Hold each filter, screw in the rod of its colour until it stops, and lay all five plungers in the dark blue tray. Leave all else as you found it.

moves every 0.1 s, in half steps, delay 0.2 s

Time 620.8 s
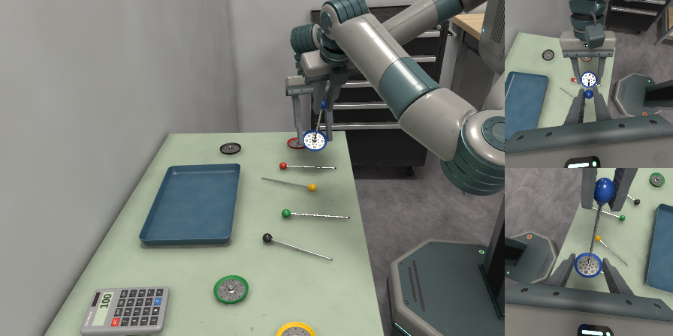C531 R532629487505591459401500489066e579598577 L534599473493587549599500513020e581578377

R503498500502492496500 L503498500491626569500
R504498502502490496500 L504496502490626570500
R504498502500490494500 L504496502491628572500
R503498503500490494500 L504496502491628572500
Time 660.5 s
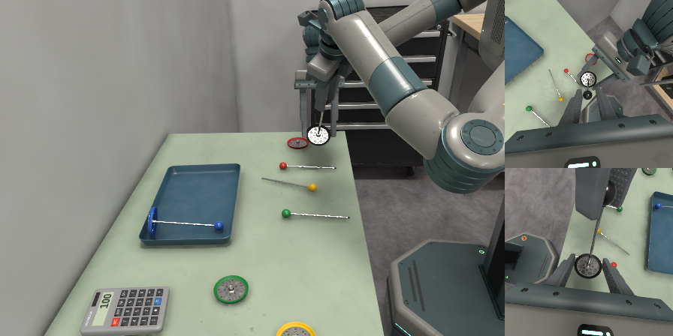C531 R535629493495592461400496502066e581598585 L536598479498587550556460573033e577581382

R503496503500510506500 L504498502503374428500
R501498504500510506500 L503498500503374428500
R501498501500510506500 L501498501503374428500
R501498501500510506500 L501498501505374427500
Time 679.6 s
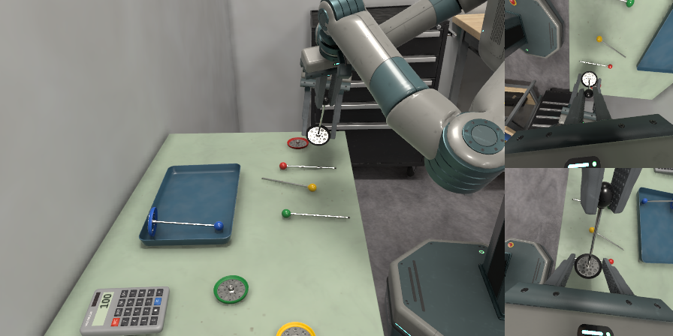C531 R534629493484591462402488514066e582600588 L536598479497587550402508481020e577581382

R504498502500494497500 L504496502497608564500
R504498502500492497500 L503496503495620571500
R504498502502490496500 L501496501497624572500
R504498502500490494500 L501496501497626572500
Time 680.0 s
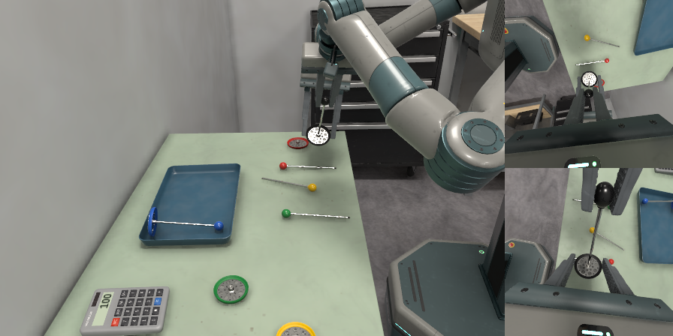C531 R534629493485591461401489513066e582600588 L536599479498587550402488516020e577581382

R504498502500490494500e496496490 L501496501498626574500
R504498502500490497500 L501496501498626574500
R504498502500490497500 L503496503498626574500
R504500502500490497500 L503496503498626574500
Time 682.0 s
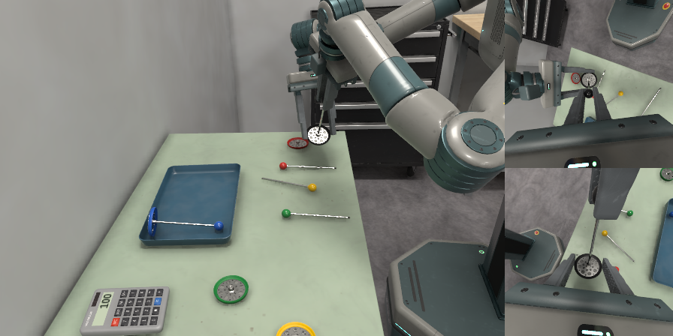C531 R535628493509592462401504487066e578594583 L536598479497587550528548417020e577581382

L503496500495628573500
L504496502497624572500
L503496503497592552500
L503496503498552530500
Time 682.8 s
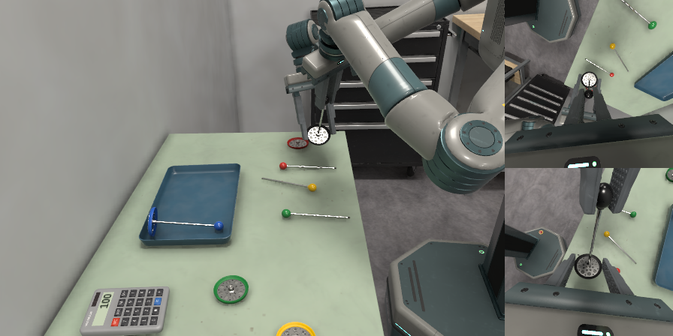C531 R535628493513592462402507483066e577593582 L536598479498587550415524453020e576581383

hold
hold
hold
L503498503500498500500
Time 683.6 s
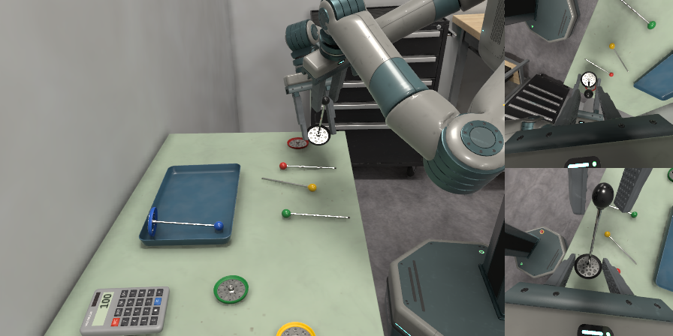C531 R535629493514592462402508482066e577592581 L536598479497587550416525451042e577581383

L504498502506398442500
L503498503506388436500
L503498503506384434500
L503498503506382431500
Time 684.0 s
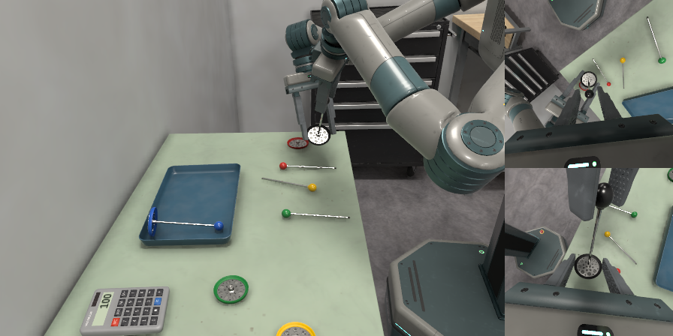C531 R535629493514592462402507482066e577592581 L536598479496587549456543421042e577581382

L501496504506386431500
R503494503497500500500 L503494509506392431500
R501488507490504501500 L504488521506420431500
R500480511483506502500 L505484537512450431500
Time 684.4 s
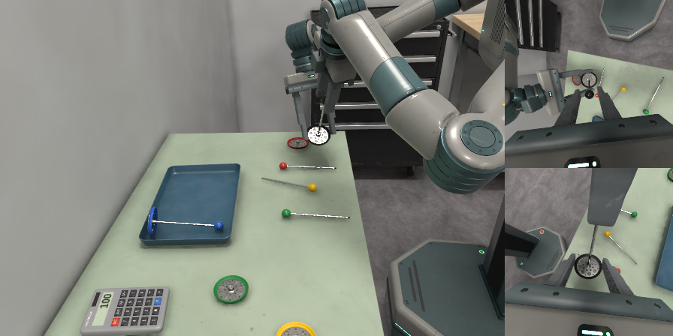C531 R535629493514592462402507482066e577592581 L536598479497587550532548418042e577581383

R501472516474510502500 L501478554520482431500
R500466517469512502500 L503474564526500431500
R501462518465512501500 L501472568531508434500
R499462520465512501500 L503472567534510434500
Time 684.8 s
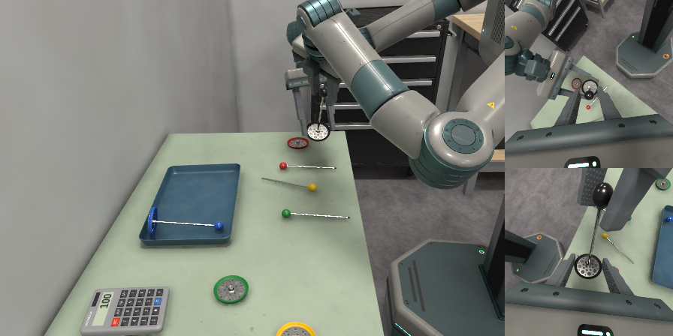C531 R535626495511588453401505486066e579595586 L536596485517580557570531436042e573582388

R499460520465512501500e540544539 L501476562536506436500
R498460518465514501500 L501478559537504437500
R499462520465514498500 L500480558537500437500
R499462520465514498500 L499482557538496439500
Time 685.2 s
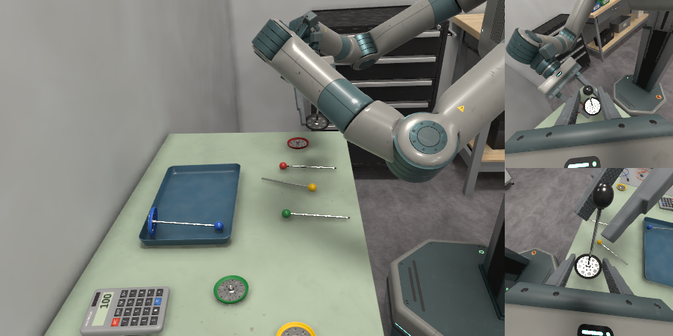C531 R534619498507576436400502492066e585601594 L536592496547555569576515437042e566588401

R499462520465514498500 L497486555540492440500
R499462520465514498500 L496486551541488442500
R499462520465514495500 L497488547542484443500
R498460521465514495500 L497490544542482446500
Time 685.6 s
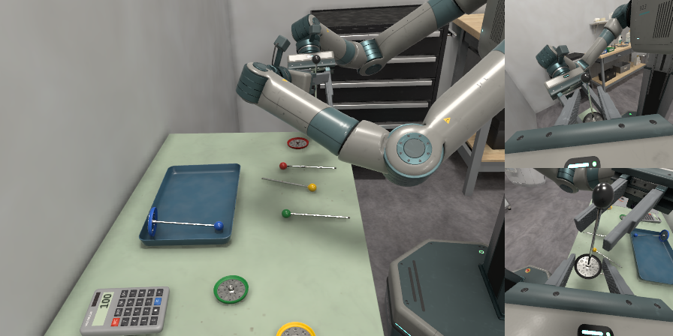C531 R534613501501562421400502500066e592609600 L535589505559519579580501440042e567598411

R499460520465514495500 L496492540542480449500
R499464520468514495500 L496492534541478453500
R501472516473510495500 L497494525533482463500
R501478510480506497500 L500496517525486474500
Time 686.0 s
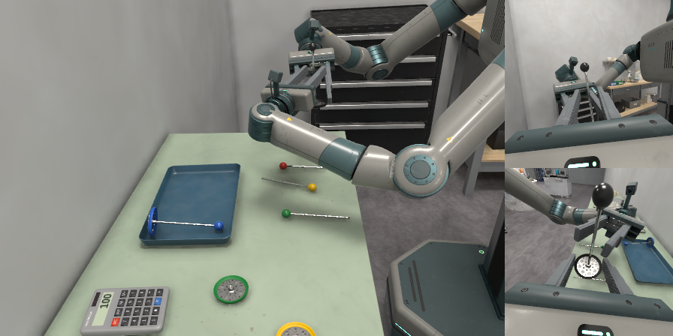C531 R533607504496545411400506508066e600615603 L534588512550481584584488447042e575612418

R501486504490504498500 L498496510514492486500
L501498504507496493460
R501496501 L501498501503498497460
L504498502501500499463
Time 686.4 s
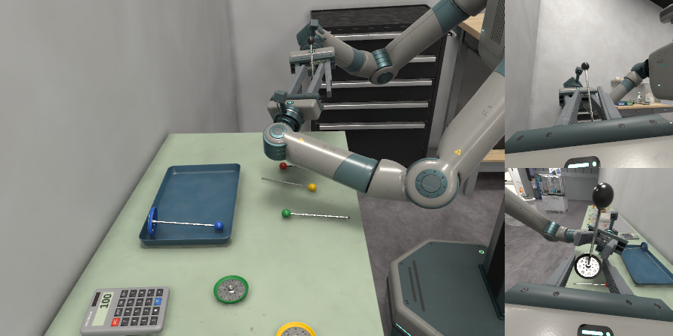C531 R533604506493535407401509511066e604619603 L533587515540463584586483452042e583622422

L504498502500500500500
hold
hold
R503498500500500500539
hold
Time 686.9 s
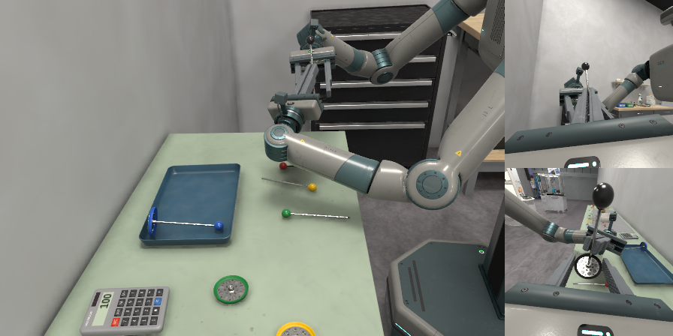C531 R533604506493535407401509511066e605619604 L533587515539462584586482452004e584623423

hold
hold
R503496506 L499496493
R504492516 L491496479497500500500
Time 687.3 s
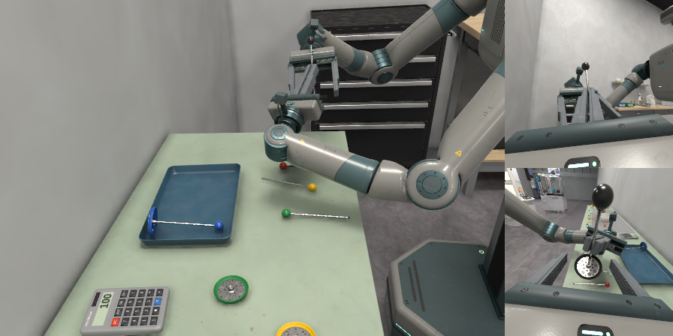C531 R533604506493535407401509511105e605619604 L533587515539462584586482452004e584623423

R505486534 L473502460487496498500
R506478555e508492528 L452514446472492494500
R507474565 L432528437456486489500
R508476558 L422538439444480487500
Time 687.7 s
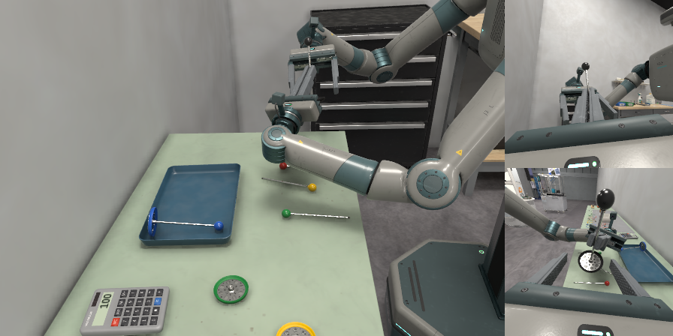C531 R533603509493535407401509511105e605619605 L531587511538465585586480453004e583621421

R505492543500502500483 L417546441435476484500
R498514527504510499500 L414550441432472484500
R491546520511524497500 L411552441433468481500
R481582521520542495500 L411552438434464483500
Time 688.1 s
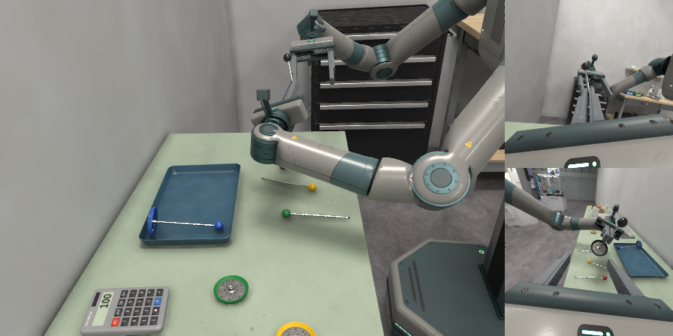C531 R534600518492535407401509512088e607617611 L517594501526491596588461472004e579611407

R474610525526556495500e566544512 L412552437437462483500
R471626530526566495500e575556495 L413550434437460483500
R469630535526568498500e580564477 L411550433440456483500
R469628535524570499500 L410548431441454484500
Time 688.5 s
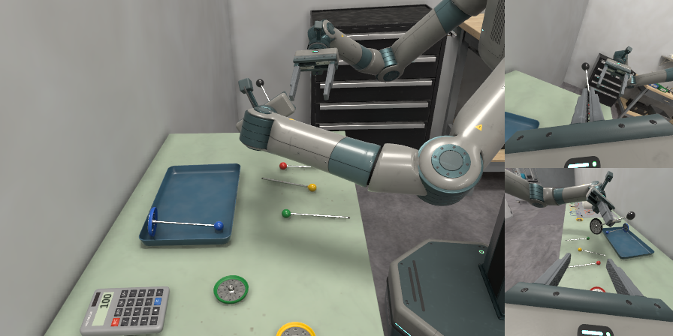C531 R530614521472546416407509537088e614621614 L502604491508526596585447507004e576597395

R472614532520564501500 L411548430442452486500
R481588526516552502500 L411546430444450487500
R488556520510536502500 L411544427446448490500
R495528513 L411544427446446493500
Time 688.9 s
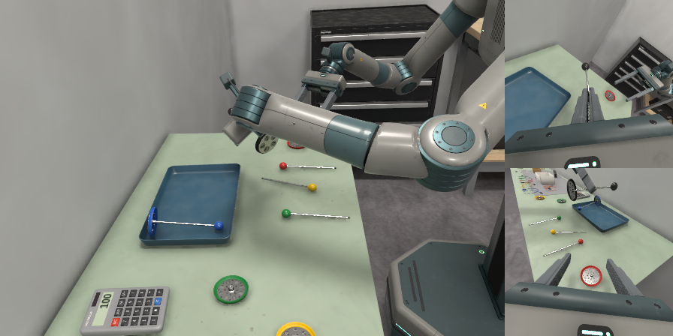C531 R525635527444556439428503569088e627632609 L487612479489557581572449546004e572585390

L413542426448444494500
L413542426449442496500
L414540424450440500500
R501498501 L416538423452440502500
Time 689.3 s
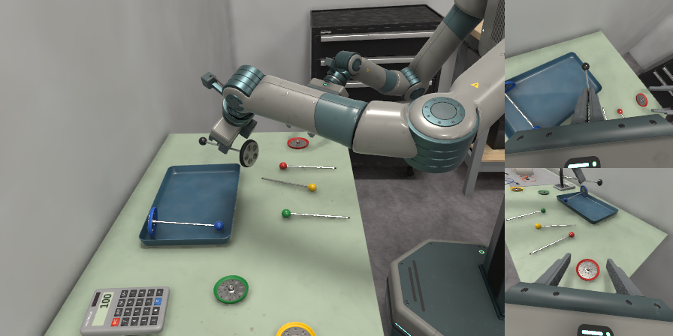C531 R523640529437558448437500577088e633637603 L471620466471579554550464579004e567576390

L421540426455444505500
L432546432462450506500
L451562442470462506500
L471578455480476505500
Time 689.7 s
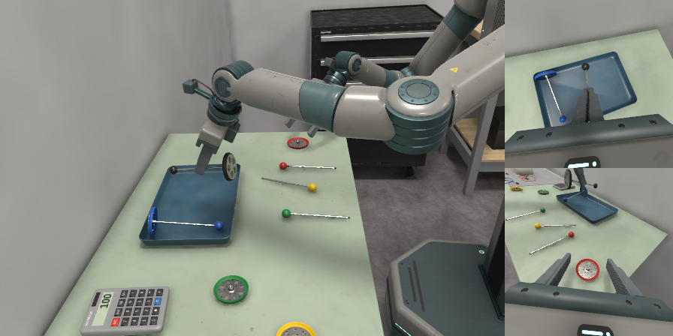C531 R523640529437558448437500577088e633637603 L457627453458589519520488597004e561571398

L489588469
R503498500 L499582476
L503564483
L503540489
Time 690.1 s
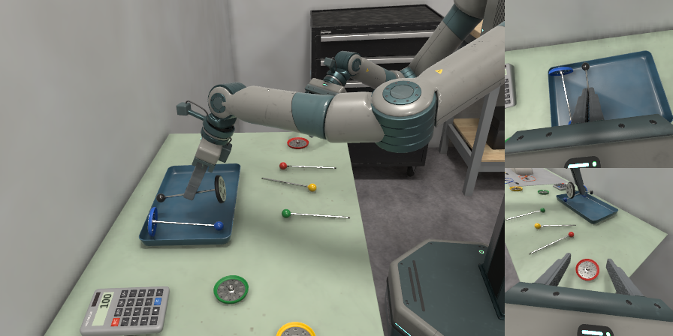C531 R523640529437558448437500577088e632637603 L451640445454589503506500600004e558574404

L504522493
hold
L503500500
hold
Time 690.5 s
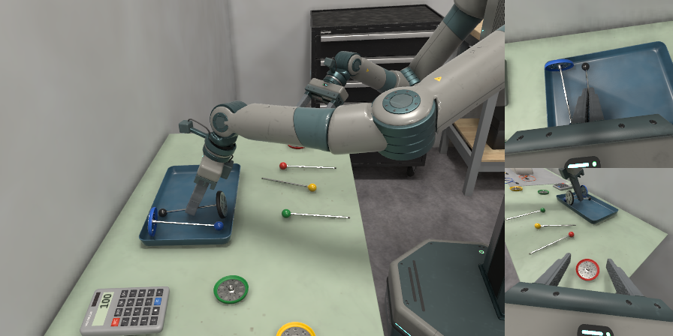C531 R523641529437558448437500577088e633637603 L451648443454589503507500600004e559578405

hold
R499510499 L503498503500500500513
R494524497 L504496502
R492540497 L510486502
R492546497 L516468499
R494540497 L525436501
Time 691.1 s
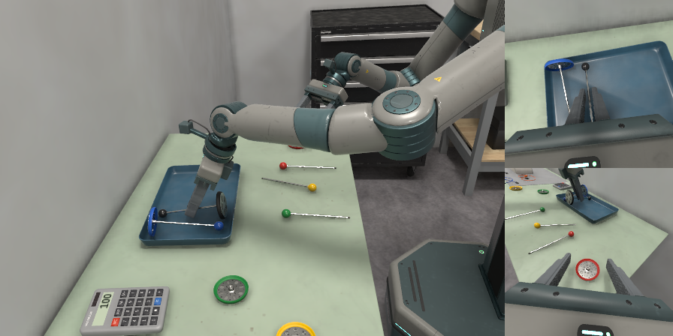C531 R523642528437558448437500577088e633637603 L451648443454589503506500600017e559578405

R499530499 L537408507500500500509
L557402523500500497500
R503506503499502501460 L578412542500502494500
R503500503499500501460 L602434563499502493500
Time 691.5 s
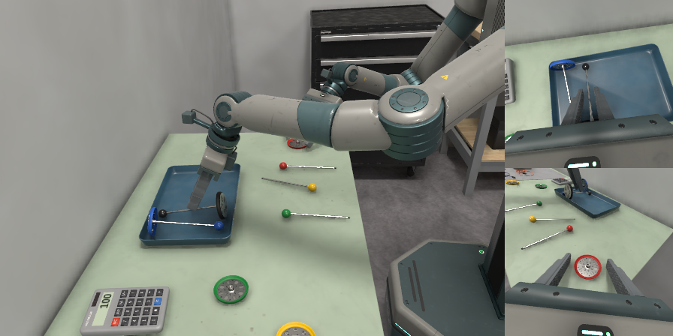C531 R521649528437558448437500577088e634638602 L454640443454589503506500600026e561575400

R501498501500500500460 L618452581500502492500
R501498501500500500490 L628466591499502490500
R501498501500500500490 L632474592499502490500
R501498501500500500490 L632482592497502489500
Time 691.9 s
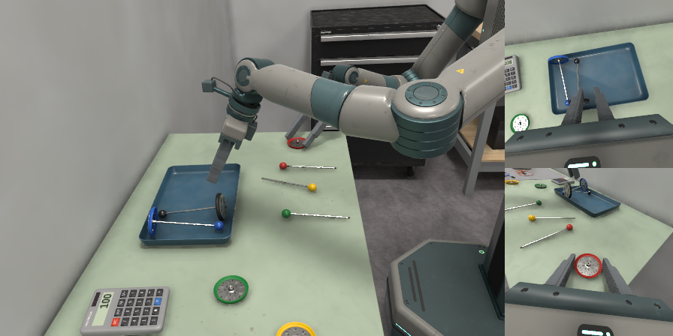C531 R521650528437557448437500577066e635638602 L469627451456590503507500600026e563571394

R503496500 L632494592499502490500
R503480500 L629512592500502489500
R504456502501498501500 L629528592500502489500
R515424507504490510500 L629538592500502489500
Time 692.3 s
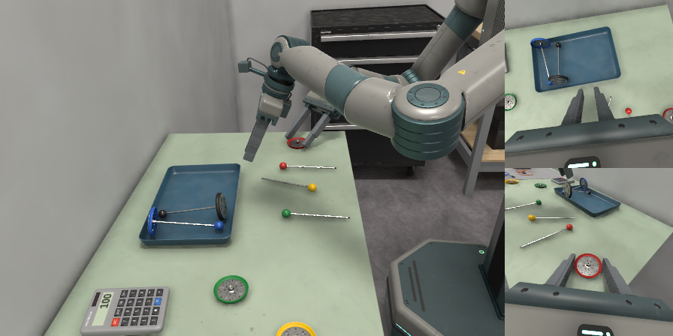C531 R521650528437557448437500577066e635638601 L490624466460592503508500600026e564572394

R532402516508476520500 L629544592499502490500
R557396528515458539500 L621550587499502490500
R581402539521440554500 L607556575497502491500
R596412546522432567500 L576554554
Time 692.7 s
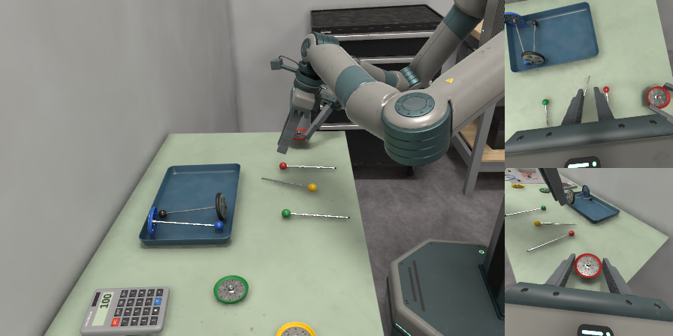C531 R523640528437556446433496574066e633636605 L511630482465594504509500600026e562578400

R599418546522432573500 L547548532
R584432539515446563500 L521532513
R562450527512462547500 L508516503501500499500
R535470514506478527500
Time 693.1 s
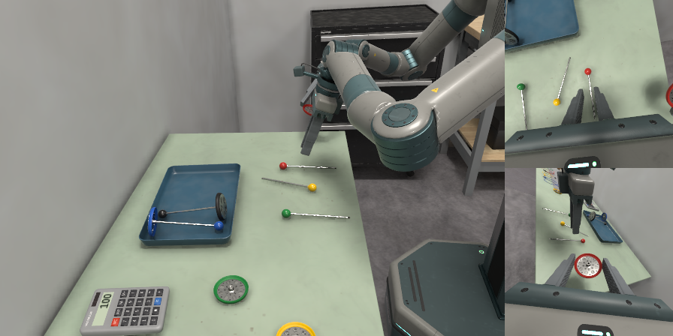C531 R537625535441543431419462545066e640625631 L526639492469595503510501600026e562586407

R515486505502490514500
R506494500
hold
hold
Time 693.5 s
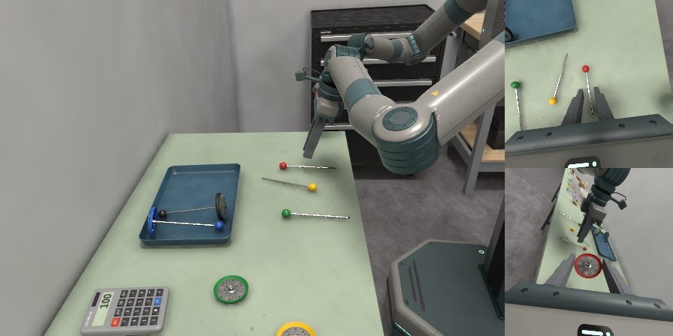C531 R545619539446535424423443529066e645616643 L527641492469595503510500600026e562587408

hold
hold
L502498496
hold
hold
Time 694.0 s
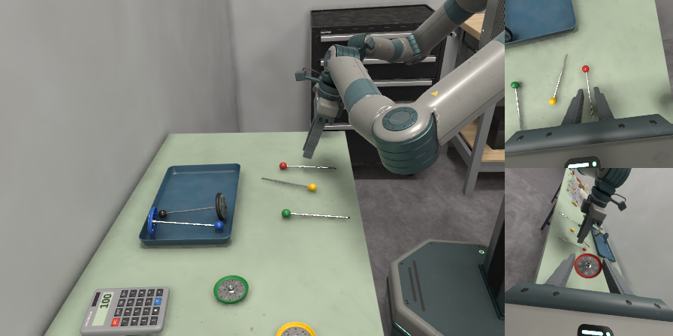C531 R545619539445534423424442529066e646616643 L527641493469595503510500600026e562587408

R503498497
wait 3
L500514500
L499530499
L497548500500498500500
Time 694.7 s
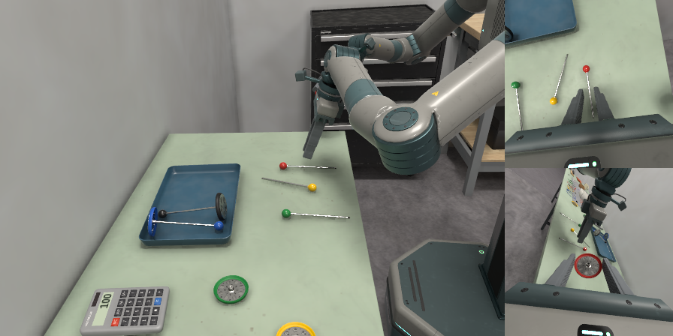C531 R545619539445534423424442529066e646616643 L527641492469595503510500600026e562587407

L499554501
L499548501
L500536500
hold
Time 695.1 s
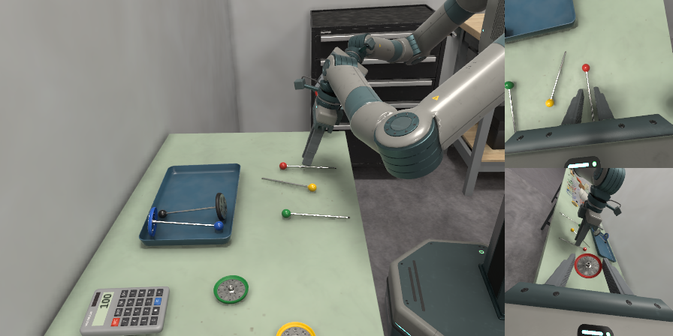C531 R545619539445534423424442529066e646616643 L526648492469595503509500600026e564590408

hold
hold
hold
L501502499500500500474
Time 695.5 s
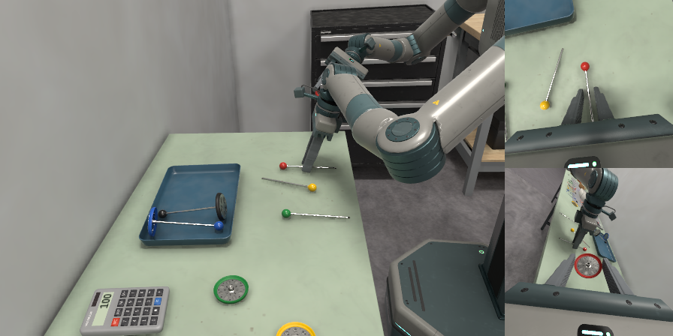C531 R545619539445534423424442529066e646616643 L526652492469595503509500600026e565593408

hold
hold
L501502499
hold
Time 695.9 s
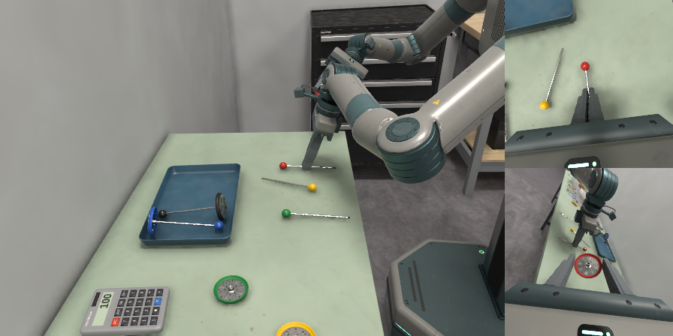C531 R545619539445534423424442529066e646616643 L526652492469595503509500600004e565593408

hold
R496502487500498500500 L501482499
R491508470500494500500 L503460500500502500500
R482514446500492500500 L507432507507512502500
R475518427500490500500 L514418514514526503500e495458466
R476518429500490500500 L523424525522546506500
R482514443500492500500 L532436533531560509500
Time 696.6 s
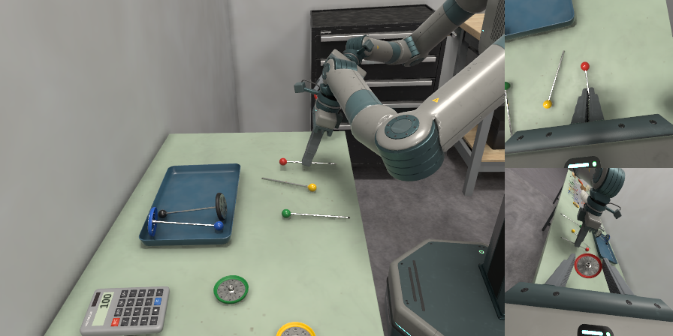C531 R544620535448534422423443527066e642618640 L526647493469595504511499599004e564591407

R491508467 L539446541536570515500
L543450542541572519500
L543450542542572527500
L543448542543570531500
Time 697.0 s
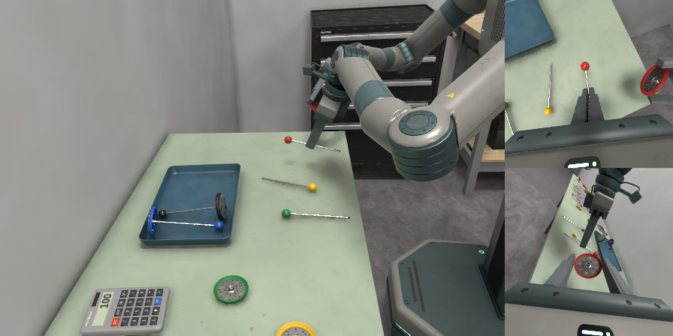C531 R540623525452534419421443523066e635621633 L530636498469591527540486591004e567585397

L543448542543568536500e557486426
L541446541544564541500e554484435
L541446541546560545500
L544446538546556545500
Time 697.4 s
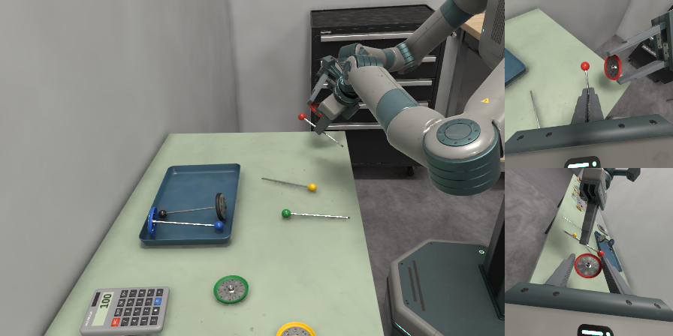C531 R540623524452534419421443523066e635621632 L537628505473576559575478562004e577583383

L539452532541546543500
L533456526537538539500e516482476
L529462525534530536500e503476486
L525466520530526535500e503488492
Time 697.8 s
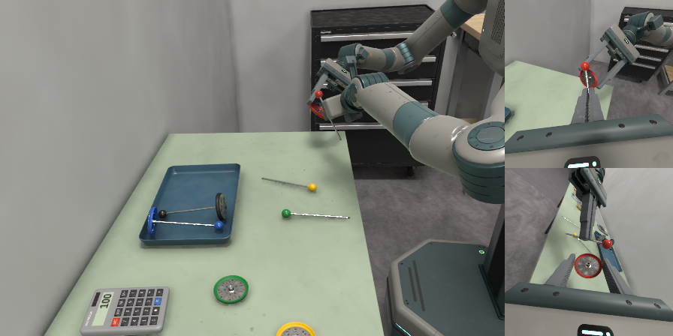C531 R540623524452534419421443523066e635621632 L544619511481552583595489529004e584581375

L524468519527522532500e514520498
L522470518526518530500e532560505
L522470518526518530500e545590512
L526466519530518535500
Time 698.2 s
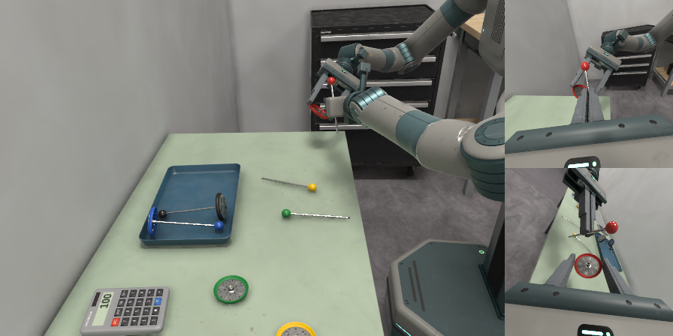C531 R540623524452534419421443523066e635621632 L548613515487533594599505512004e586579373

L531462521534518539500
L532458522539516543500
L538452522545516551500
L539448524552514555500
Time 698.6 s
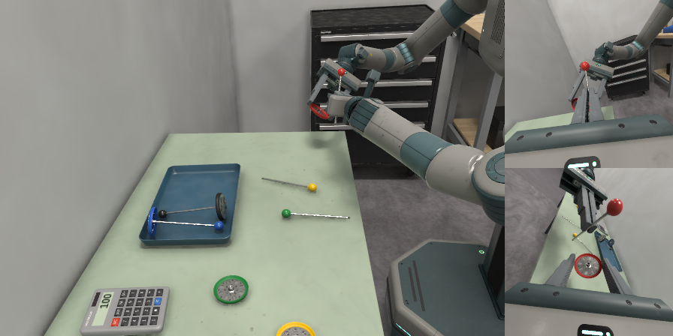C531 R540623524452534419421443523066e635621632 L552608518493515599597522503004e594595375

L532456528551510554500
L519470534546506545500
L500494538532504531500
L486516538
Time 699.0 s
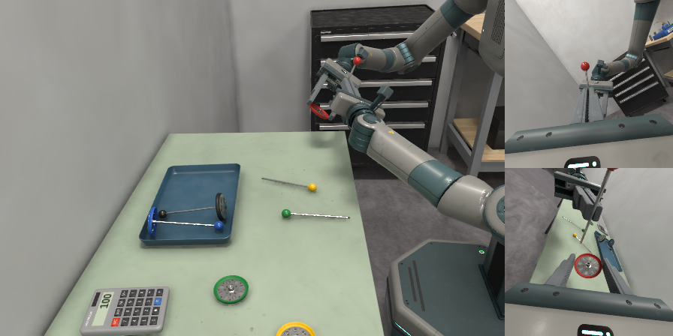C531 R540623524452534419421443523066e635621632 L558601521502487599587549505004e609620388

L480524525506500506500
L484520512
L493512504
hold
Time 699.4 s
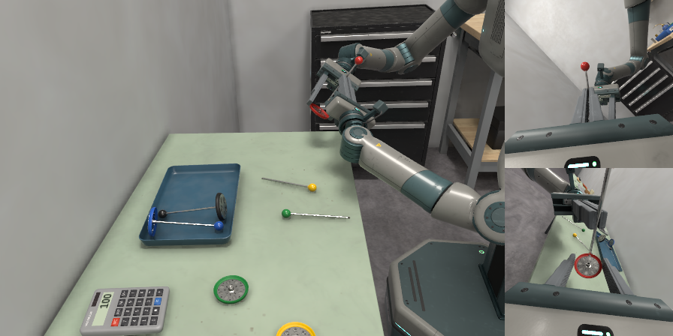C531 R540623524452534419421443523066e635621632 L556601527506474596580559511004e612631403

hold
hold
L501498499
hold
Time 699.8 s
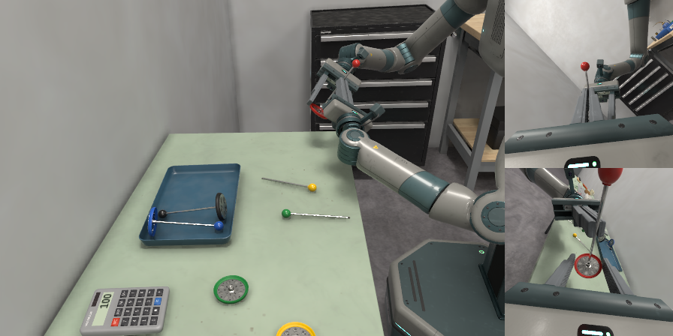C531 R540623524452534419421443523066e635621632 L555603528506474596580559511004e612632404

L500500500
L496506501500500503500
L493512501
L492514500
L492512500
L492510500
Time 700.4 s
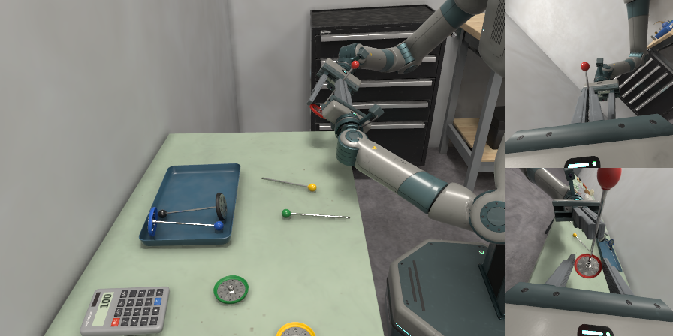C531 R540623524452534419421443523066e635621632 L554604528506474596579560511004e612632405

L494508500
hold
L500502500496504501500
L500500500489512500500
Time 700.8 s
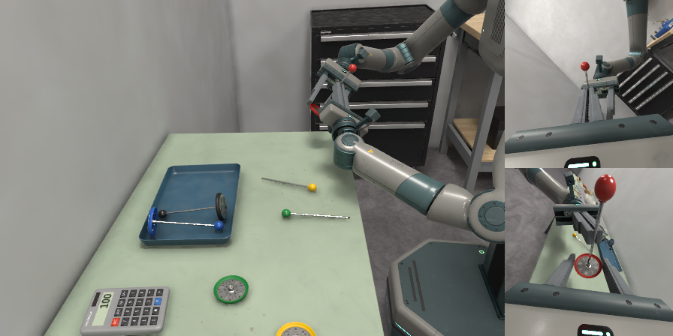C531 R539623524451534419422443523066e635621632 L553606528506474596580560511004e611633406

L501500501480526499500
L501502501470538501500
L501502501465546501500
L501502499460552499500
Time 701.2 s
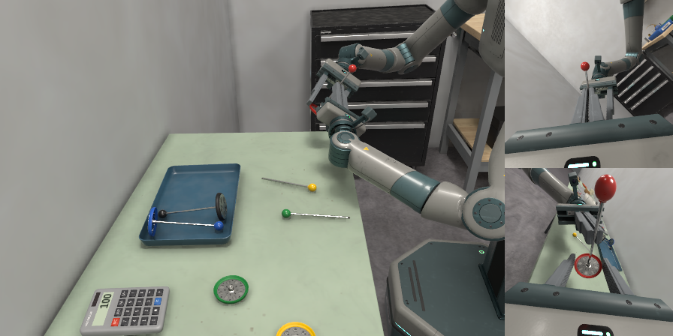C531 R539623524451534420422443523066e635622632 L553606528512478597580560503004e606630405

L501500499459552500500
L501500499459554500500
L503500500459554500500
L503500500459554500500
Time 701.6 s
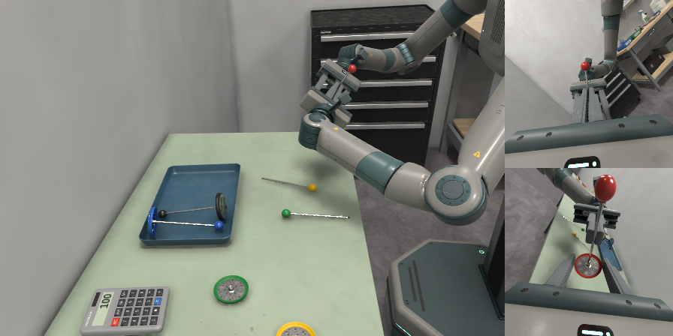C531 R539623524451534420422443524066e635622632 L553607528540498592576556468004e586617406

L503500500458554502500
L501500499459554500500
L501500499459554500500
L501500499459552500500
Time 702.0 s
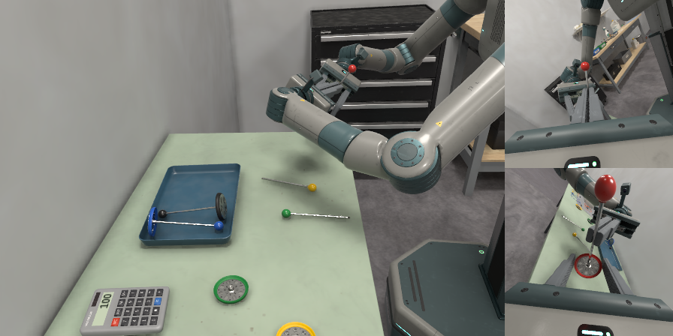C531 R539623525451534420422443524066e635622632 L553607528566517573561544434004e568603418

L501500499462550500500e438418617
L503500497467542501500e448420602
L503496497477532502500
L507492496486518502500e476452539
